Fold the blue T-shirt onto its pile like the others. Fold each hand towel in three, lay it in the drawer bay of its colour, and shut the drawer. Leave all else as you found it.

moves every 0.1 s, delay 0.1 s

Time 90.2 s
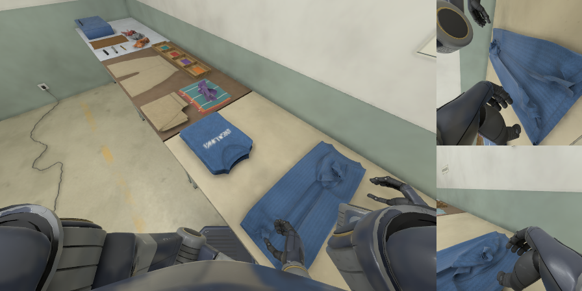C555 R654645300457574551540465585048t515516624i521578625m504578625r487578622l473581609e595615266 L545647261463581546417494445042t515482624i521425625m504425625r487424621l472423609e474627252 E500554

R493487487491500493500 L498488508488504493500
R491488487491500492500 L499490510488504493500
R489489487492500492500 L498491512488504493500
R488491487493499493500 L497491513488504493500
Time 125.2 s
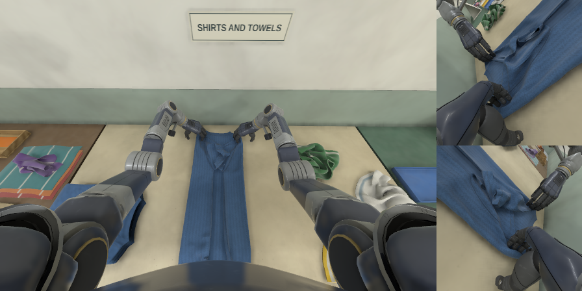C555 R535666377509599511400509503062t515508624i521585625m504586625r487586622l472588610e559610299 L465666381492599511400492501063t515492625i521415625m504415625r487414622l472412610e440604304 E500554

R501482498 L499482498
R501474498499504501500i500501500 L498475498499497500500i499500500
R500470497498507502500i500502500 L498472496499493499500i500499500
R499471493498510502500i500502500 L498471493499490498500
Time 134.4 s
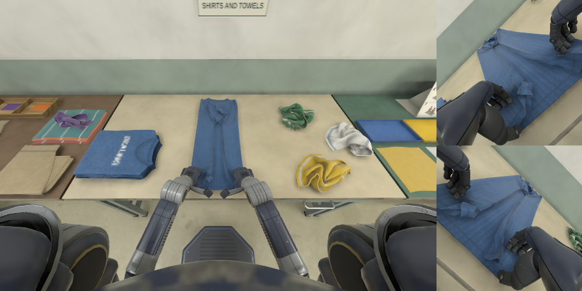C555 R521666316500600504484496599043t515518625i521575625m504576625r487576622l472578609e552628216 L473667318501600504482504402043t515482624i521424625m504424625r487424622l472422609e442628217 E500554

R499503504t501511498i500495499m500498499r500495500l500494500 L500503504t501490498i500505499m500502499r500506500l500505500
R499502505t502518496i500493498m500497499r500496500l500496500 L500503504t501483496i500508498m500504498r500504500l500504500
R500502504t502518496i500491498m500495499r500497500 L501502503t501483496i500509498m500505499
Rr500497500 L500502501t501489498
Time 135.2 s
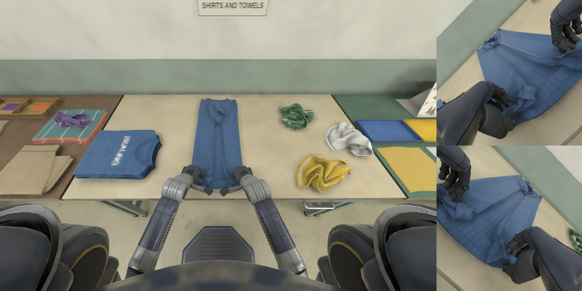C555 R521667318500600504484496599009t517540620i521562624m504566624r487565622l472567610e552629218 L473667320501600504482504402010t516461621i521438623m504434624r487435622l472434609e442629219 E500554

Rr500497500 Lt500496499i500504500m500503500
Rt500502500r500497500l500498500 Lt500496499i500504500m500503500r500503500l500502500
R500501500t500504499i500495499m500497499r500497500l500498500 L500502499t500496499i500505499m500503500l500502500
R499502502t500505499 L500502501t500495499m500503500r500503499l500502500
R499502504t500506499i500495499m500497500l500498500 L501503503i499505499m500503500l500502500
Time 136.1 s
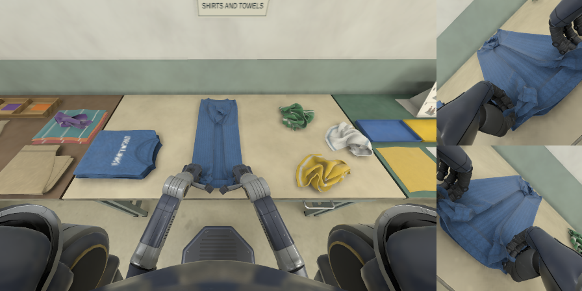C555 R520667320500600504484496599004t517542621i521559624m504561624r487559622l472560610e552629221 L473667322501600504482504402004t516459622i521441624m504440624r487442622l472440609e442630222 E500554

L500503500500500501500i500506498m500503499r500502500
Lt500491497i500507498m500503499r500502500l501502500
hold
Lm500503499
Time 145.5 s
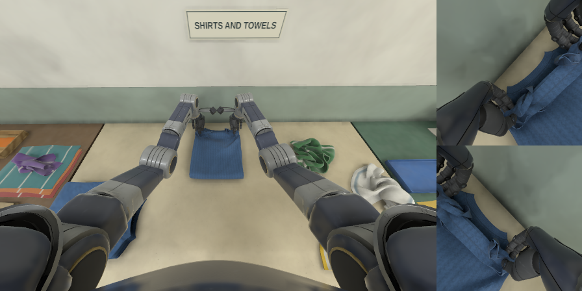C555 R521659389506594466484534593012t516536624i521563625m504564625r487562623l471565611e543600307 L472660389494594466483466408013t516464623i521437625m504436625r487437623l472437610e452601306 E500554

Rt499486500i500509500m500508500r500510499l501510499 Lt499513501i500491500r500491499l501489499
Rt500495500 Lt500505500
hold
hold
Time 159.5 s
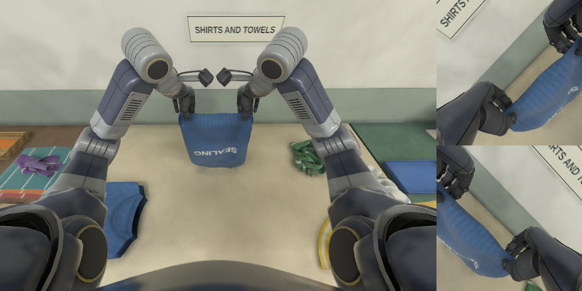C555 R519587343502599486483514597004t517539623i521559625m504559625r487555622l473556610e579583309 L473587343497599486483486403004t517459622i520440625m504441625r488445622l472443609e414584308 E500554

R500479499e499480501 L500479499e501480501
R500482499e500483500 L500482499e500482500
R501484499e500484499 L500484499e500483499
R501489498e502487497 L500489498e499487497
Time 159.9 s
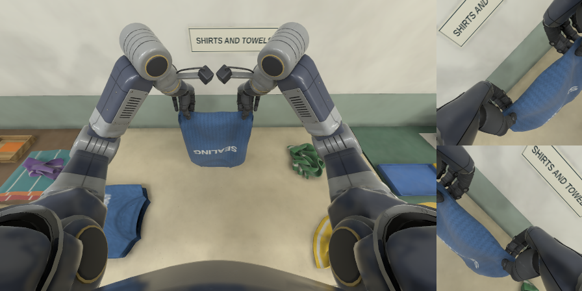C555 R519585343502599486483514597004t517539623i521559625m504559625r487555622l473556610e579582310 L473585343497599486483486403004t517459622i520440625m504441625r488445622l472443609e414583309 E500554

R500495498
hold
hold
L500498500
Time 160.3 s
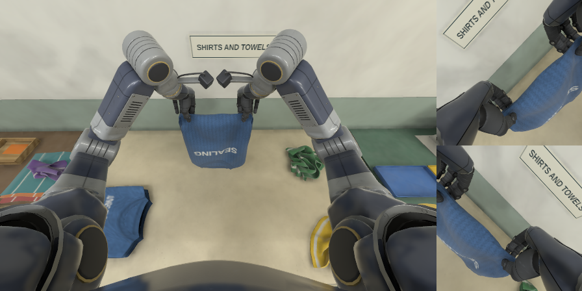C555 R519587343502599486483514597004t517539623i521559625m504559625r487555622l473556610e579584309 L473588343497599486483486403004t517459622i520440625m504441625r488445622l472443609e413584308 E500554

R500499499
hold
L500499498
hold
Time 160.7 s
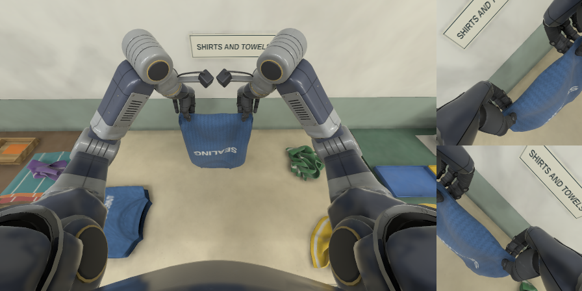C555 R519587343502599486483514597004t517539623i521559625m504559625r487555622l473556610e579584309 L473587343497599486483486403004t517459622i520440625m504441625r488445622l472443609e414584308 E500554

hold
hold
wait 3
R503499496500498500500 L504499494500498500500e499494502
R507499494500496500500e511497496 L509498488500496500500e499488504
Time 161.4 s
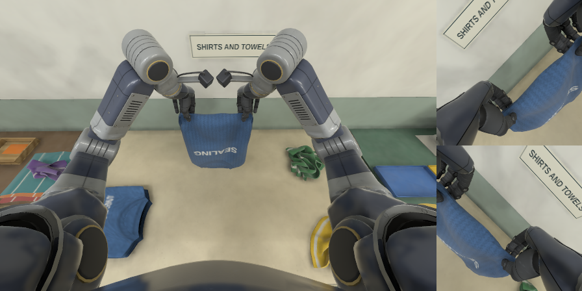C555 R519587342502599486482514597004t517539623i521559625m504559625r487555622l473556610e579584309 L473588342497599486483486402004t517459622i520440625m504441625r488445622l472443609e414584308 E500554

R512499491500495500500e520493492 L514498482500495500500e499481506
R515498489500493500500e524492490 L518498478499493500500e499475507
R516498488500492500500e524492488 L519498476499492500500e502471508
R515498487499492500500e524492487 L519497476500492500500e505471508
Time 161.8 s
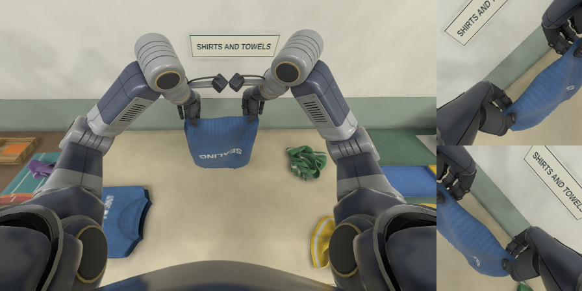C555 R525587339504599486473514595004t517539623i521559625m504559625r487555622l473556610e587582306 L480587335498599485492485401004t517459622i520440625m504441625r488445622l472443609e413576310 E500554

R515498487499492500500e524491486 L518497476500492500500e508471508
R515498488500492500500e523491485 L518498476499492500500e511470508
R515498488500492499500e522490484 L519499476499492500500e515471508
R515498488499492500500e521490483 L519499476500492499500e518473507
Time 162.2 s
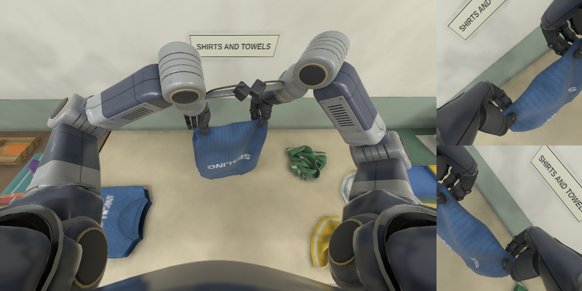C555 R532586334506599486462515591004t517539623i521559625m504558625r487555622l473556610e598578300 L488586324500599485505485401004t517459622i520440625m504441625r488445622l472443609e417563314 E500554

R514498488499492500500e521491481 L519499475500492499500e520474506
R514499488500492500500e520491481 L519499475499493500500e523473506
R514499488500493500500e519491479 L518498475499493500500e524470503
R515499488499493500500e518492479 L518498476499492500500e524468500
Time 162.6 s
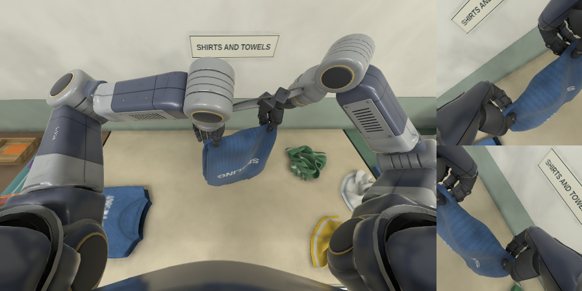C555 R538586329508599487451516586004t518540623i521559625m504558624r487555622l473556610e607574291 L497587314502599484516484403004t517459622i520440625m504441625r488445622l472443609e426550317 E500554

R515499488499492500500e516492478 L518498477499492500500e525465497
R515499487499492500500e513499480 L519498477500492500500e526466494
R514498487500492499500 L518498476500492499500e527466492
R513498487500492499500 L517499475499492499500e528476493
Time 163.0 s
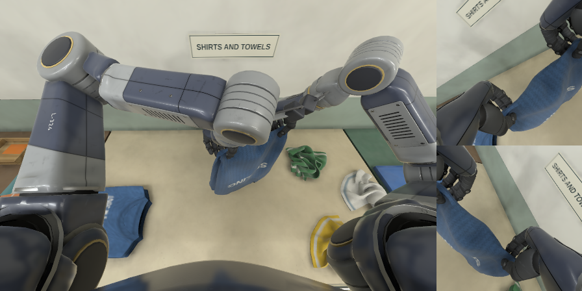C555 R545586324510599487441517579004t518540623i521559625m504558624r487555622l473556610e614571281 L505586304504599485528484405004t516459622i520440625m504441625r488445622l472443609e438535316 E500554

R513498488499492500500 L517498476499492500500e531488495
R513499489499492500500e507502484 L517498477499493500500l500501500e532502499
R511498491500494500500e508495484 L513498481500494499500e526506500
R507498493500496500500e506494488 L508499486500496499500
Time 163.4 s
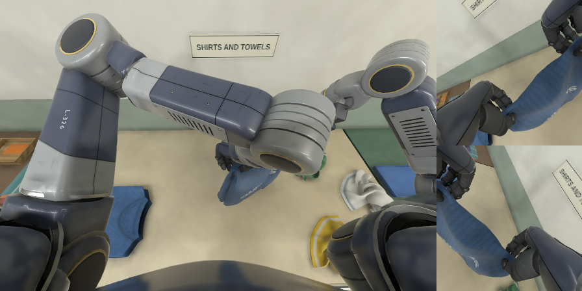C555 R552586320512599488432517571004t518540623i521559625m504558624r487555622l473556610e617574274 L513586294506599484539483409004t516459622i520440625m504441625r488445622l472444609e452529314 E500554

Re503497494 L503500492
R499499498
L498499499500500500500
hold
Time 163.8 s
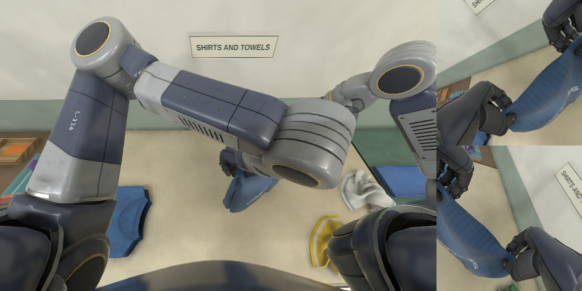C555 R553586319512599488430517570004t518540623i521559625m504558624r487555622l473556610e619572271 L515586292507599484541483410004t516459622i520440625m504441625r488445622l472444609e456530314 E500554

hold
hold
R499498498
hold
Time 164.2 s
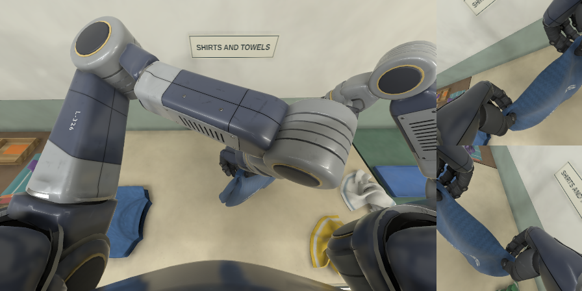C555 R553586318512599488430517570004t518540623i521559625m504558624r487555622l473556610e619572270 L515586292507599484541483410004t516459622i520440625m504441625r488445622l472444609e456530314 E500554

L498499498
hold
hold
hold
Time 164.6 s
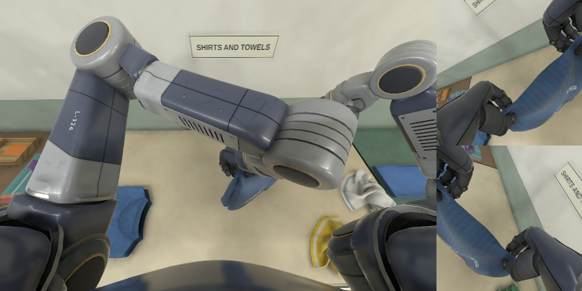C555 R553586318512599488430517570004t518540623i521559625m504558624r487555622l473556610e619572271 L515586292507599484541483410004t516459622i520440625m504441625r488445622l472444609e456530314 E500554

hold
hold
hold
B500501503
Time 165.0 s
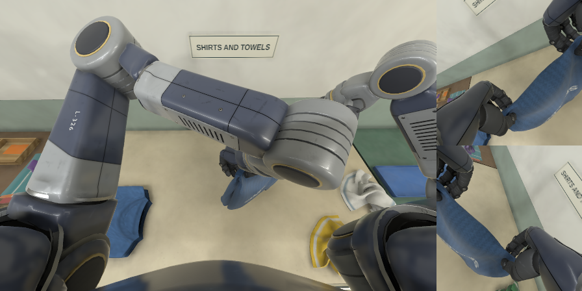C555 R553586318512599488430517570004t518540623i521559625m504558624r487555622l473556610e619572270 L515586292507599484541483410004t516459622i520440625m504441625r488445622l472444609e456530314 E500554

B500503510
B500506520
B500509530
R496498499 B501512539
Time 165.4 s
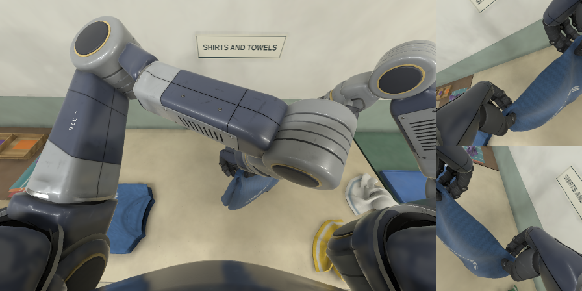C555 R553586318512599488430517570004t518540623i521559625m504558624r487555622l473556610e619572269 L515586292506599485541483410004t516459622i520440625m504441625r488445622l472444609e457530314 E500554

B501515547
R498499499500500499500 B500518555
B500520561
B500521567
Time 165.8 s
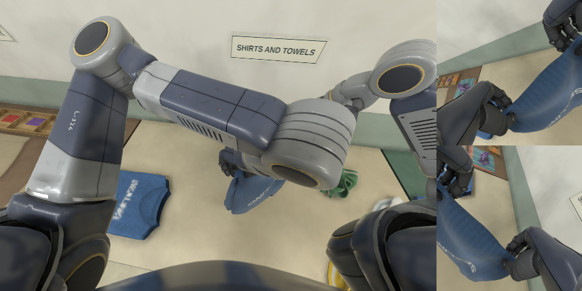C555 R553586318512598488430517570004t518540623i521559625m504558624r487555622l473556610e621572268 L515586291507599484541483411004t516459622i520440625m504441625r488445622l472444609e459530314 E500554

B500522572
B500523576
B500524578
B499525578
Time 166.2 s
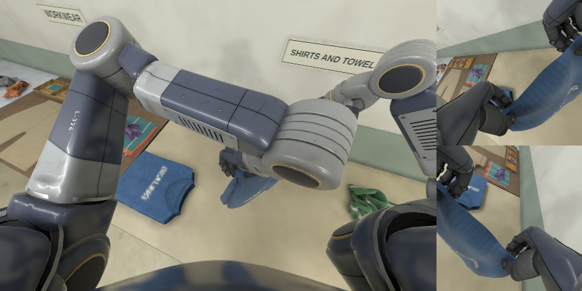C555 R553585318512598488430517570004t519540623i521559625m504558624r487555622l473556610e621572267 L515586291507599484541483410004t516459622i520440625m504441625r488445622l472444609e460530314 E500554

B499525578
B500524576
B500522573
B500521569
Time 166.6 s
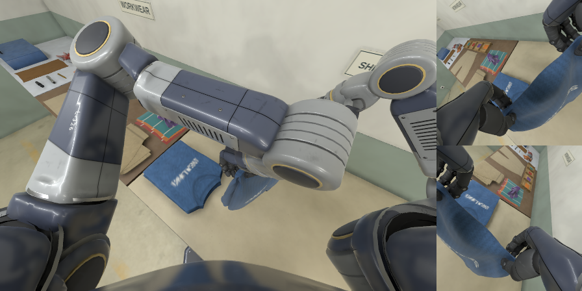C555 R553585318513598488430518570004t519540623i521559625m504558624r487554622l473556610e622572267 L515586291507599484541483410004t516459622i520440625m504441625r488445622l472444609e461530314 E500554

B500520564
B500518557
B500516550
B501513542
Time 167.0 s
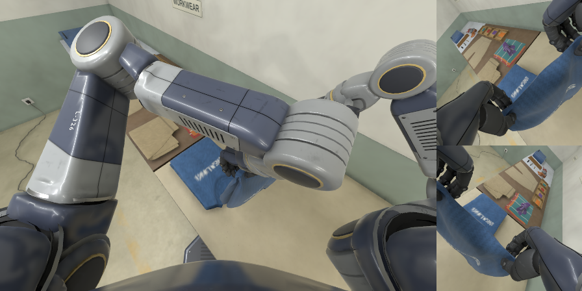C555 R553585318513598488431518570004t519540623i521559625m504558624r487554622l473556610e621572268 L515586291507599484541483410004t516459622i520440625m504441625r488445622l472444609e460530314 E500554

B501510533
B500507524
B500504514
hold
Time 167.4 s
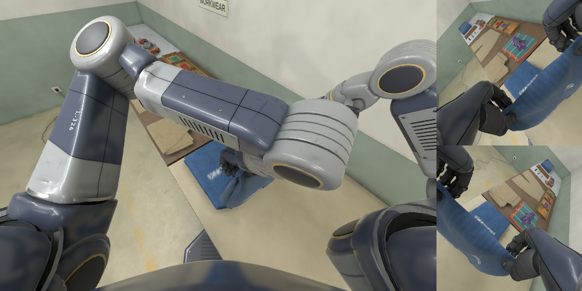C555 R553585318513598488431518570004t519540623i520559625m504558624r487554622l473556610e620572270 L515586291507599484541483410004t516459622i520440625m504441625r488445622l472444609e458530313 E500554

hold
hold
hold
hold
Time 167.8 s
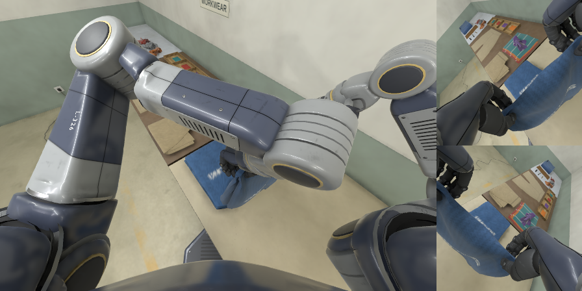C555 R553586318512598488430517570004t519540623i520559625m504558624r487554622l473556610e619572271 L515586291507599484541483410004t516459622i520440625m504441625r488445622l472444609e456530314 E500554

hold
hold
hold
hold
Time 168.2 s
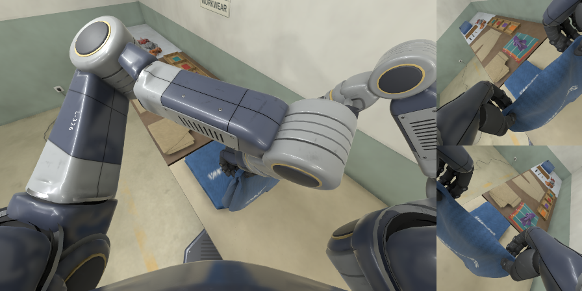C555 R553585318513598488430518570004t519540623i520559625m504558624r487554622l473556610e619572271 L515586292507599484541483410004t516459622i520440625m504441625r488445622l472444609e457530313 E500554

hold
hold
hold
hold
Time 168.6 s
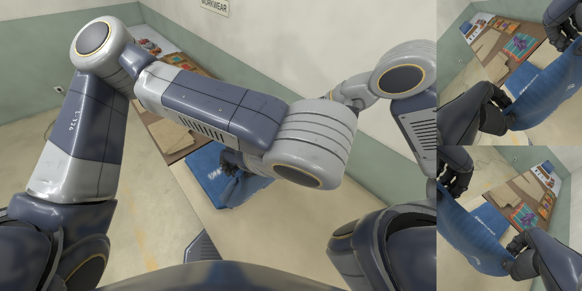C555 R553585318512598488430517570004t519540623i520559625m504558624r487554622l473556610e619572271 L515586292507599484541483410004t516459622i520440625m504441625r488445622l472444609e456530314 E500554

hold
hold
hold
hold
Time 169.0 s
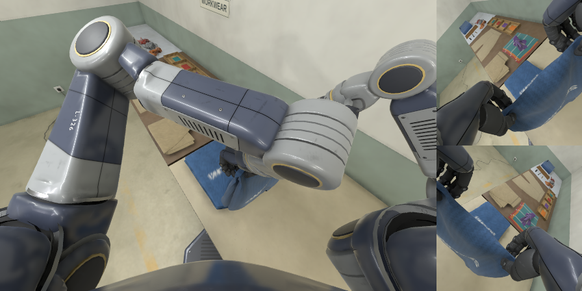C555 R553585318512598488430517570004t519540623i520559625m504558624r487554622l473556610e619572271 L515586292507599484541483410004t516459622i520440625m504441625r488445622l472444609e456530314 E500554

hold
hold
hold
hold
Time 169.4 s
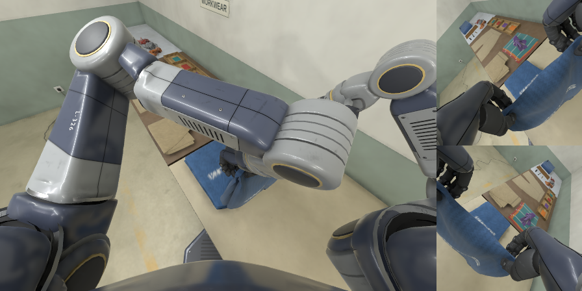C555 R553585318512598488430517570004t519540623i520559625m504558624r487554622l473556610e619572271 L515586292507599484541483410004t516459622i520440625m504441625r488445622l472444609e456530314 E500554

R495502500 L495503500
R491506501 L491506502
R487510504500499500500 L488510504500499500500
R485513507 L486513506
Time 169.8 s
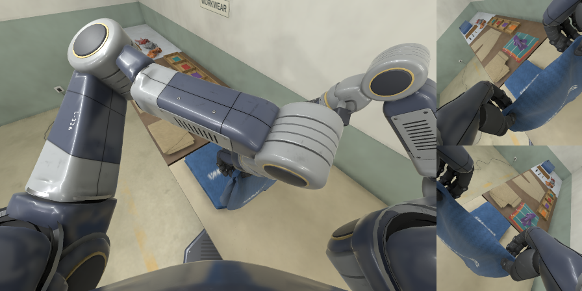C555 R551588319512598488430517570004t519540623i520559625m504558624r487554622l473556610e618572272 L513588293507599484541483411004t516459622i520440625m504441625r488445622l472444609e455531314 E500554

R487515510500499500500 L487515509500499500500
R489516511 L488516510
R490516511 L490516511499499499500
R490516511 L490516511e483507503
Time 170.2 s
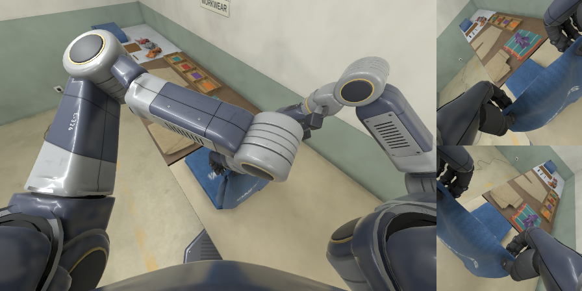C555 R546595324513598487430518569004t519540623i520559625m504558624r487554622l473556610e616575276 L508595297507598484543482411004t516459622i520440625m504441625r488445622l472444609e449534316 E500554

R490516512500500499500 L489516512e483498499
R489516512 L490515512e483493497
R489515513500500499500e493502511 L489515512499500500500e484498499
R489515514499500499500 L489514512499500499500
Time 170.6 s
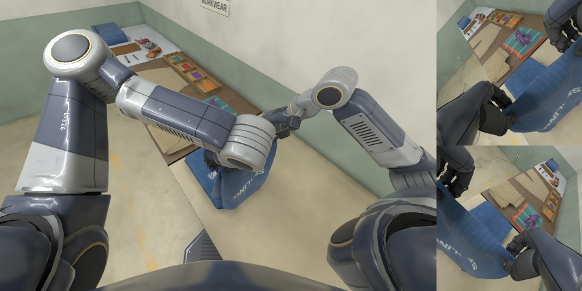C555 R542602330513598487430519568004t519540623i520559625m504558624r487554622l473556610e613578280 L504602303508598483543481412004t516459622i520440625m504441625r488445622l472444609e442534316 E500554

R488515513 L490514512
R488515512500500499500 L489515513499500500500
R488514512500500499500 L489514513499500499500
R488514513 L488514513499500499500
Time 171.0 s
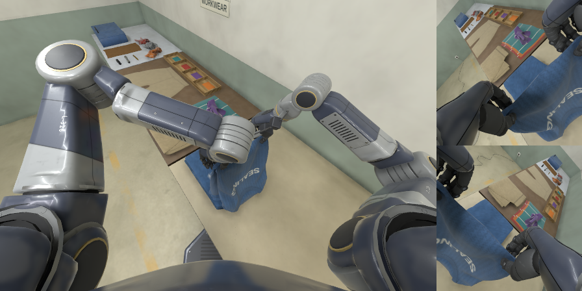C555 R537610336515598485430521568004t519540623i520559625m504558624r487554622l473556610e609580285 L500609309508598481543479412004t516459622i520440625m504441625r488445622l472444609e435538317 E500554

R488513514500500499500 L487514513
R488513513499500499500 L488514514
R489513513 L488513514499500499500e484505497
R488512514500500499500 L489513514e484506497
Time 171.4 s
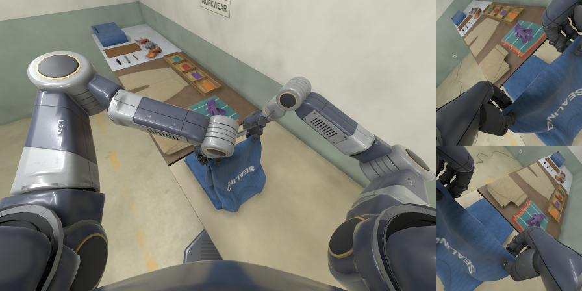C555 R532616343516597484430523568004t519540623i520559625m504558624r487554622l473556610e604582291 L495616315509597480542478412004t516459622i520440625m504441625r488446622l472444609e428542316 E500554

R488512514 L488512514e484513498
R488512514500500499500 L488512513499500499500
R487512515499500499500 L487512514
R488511514 L487512515499500500500
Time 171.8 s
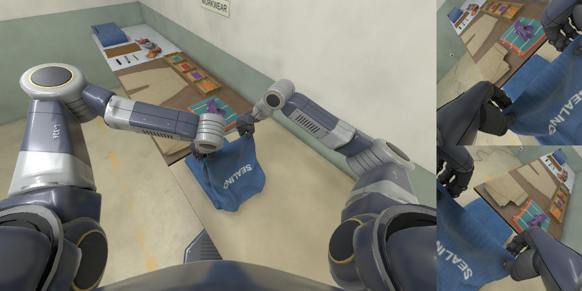C555 R527622350518597483431525568004t519540623i520559625m504558624r487554622l473556610e599583296 L490622322511597478542475413004t516459622i520440625m504441625r488446622l472444609e421546315 E500554

R491509511 L490509512
R493506507e493498507 L494506508
R497502503 L497503503
R499499500500500500500
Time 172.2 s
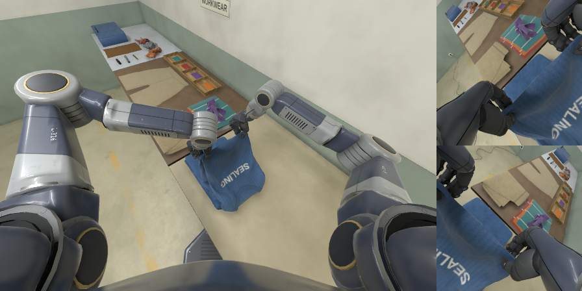C555 R524625354518597482431526567004t519540623i520559625m504558624r487554622l473556610e594582300 L486625327510597477542475413004t516459622i520440625m504441625r488446622l472444609e416549313 E500554

hold
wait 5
L500500499
hold
L500499499
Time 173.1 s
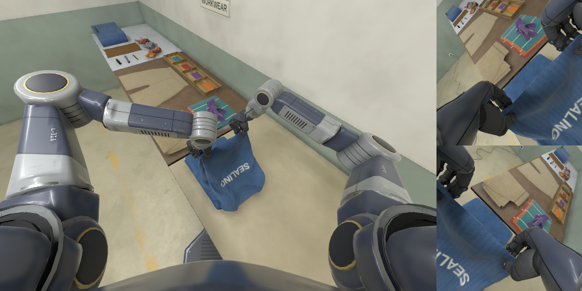C555 R524625355518597482431526568004t519540623i520559625m504558624r487554622l473556610e594582301 L486626327510597477542475413004t516459622i520440625m504441625r488446622l472444609e416549313 E500554

hold
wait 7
R498501501 L498501502499500499500
R496503505500500499500 L495502505
R493504508499499499500 L492503508499500499500
